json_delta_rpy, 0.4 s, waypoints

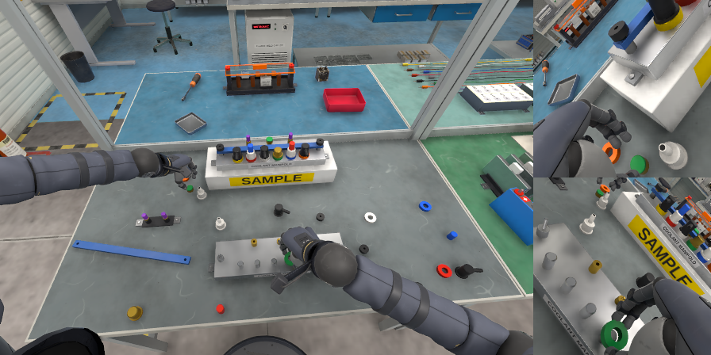R 373 -21 67, 0 0 -100, 85 53 0, 27, tips 15 23 124, 24 66 125, 6 65 125, -10 42 56, -22 42 51. L 590 337 52, 0 0 -100, -99 13 0, 33, tips 15 -23 124, 23 -71 126, 6 -71 125, -10 -40 66, -21 -39 60. Base. Camera 125 10 694, 62 8 -78, 14 -99 0

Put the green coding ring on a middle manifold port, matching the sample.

{"right": {"position": {"x": 0.0, "y": 0.0, "z": -24.0}, "grip": 0.14, "thumb": {"thumb_x": 1.4, "thumb_y": 15.7, "thumb_z": -3.9}, "index": {"index_x": -1.2, "index_y": -7.7, "index_z": -2.7}, "middle": {"middle_x": -0.4, "middle_y": -6.9, "middle_z": -2.8}, "ring": {"ring_x": -0.2, "ring_y": 0.3, "ring_z": -0.3}, "little": {"little_x": 0.4, "little_y": 0.0, "little_z": 0.0}}, "left": {"position": {"x": 0.8, "y": 0.1, "z": -0.8}, "rotation": {"roll": 0.0, "pitch": 0.3, "yaw": 0.1}, "grip": 0.35, "thumb": {"thumb_x": 0.5, "thumb_y": 0.2, "thumb_z": 0.0}, "index": {"index_x": 0.5, "index_y": -1.0, "index_z": -0.5}, "middle": {"middle_x": 0.0, "middle_y": -0.9, "middle_z": 0.1}, "ring": {"ring_x": -0.2, "ring_y": -0.4, "ring_z": 0.4}, "little": {"little_x": 0.8, "little_y": 0.7, "little_z": -0.2}}, "base": {"forward": 0.1, "left": 0.0, "turn_left": 0.0}}
